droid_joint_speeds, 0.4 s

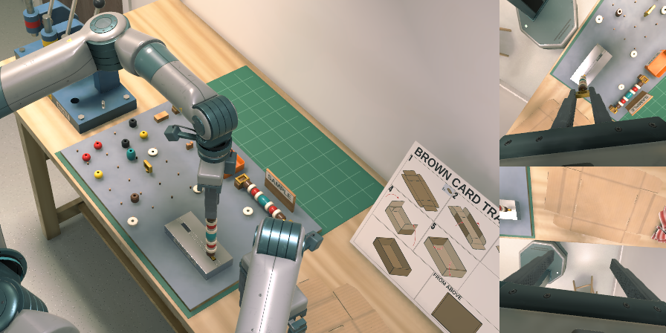R joints 111 73 -88 116 -74 107 -135, 463 -440 272, 0 0 -100, 0 -100 0, 128. L joints 101 3 -87 88 -79 94 -133, 550 -108 219, 0 0 -100, 63 78 0, 29. Torso joints 674. Base. Camera -8 -986 1480, 40 54 -74, 84 -54 5

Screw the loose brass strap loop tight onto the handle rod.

[0.00, 0.00, 0.00, 0.00, 0.00, 0.00, 0.00, 0.00, 0.00, 0.00, 0.00, 0.00, 0.01, 0.00, -0.01, 0.68, 0.000, 0.000, 0.000, 0.000]
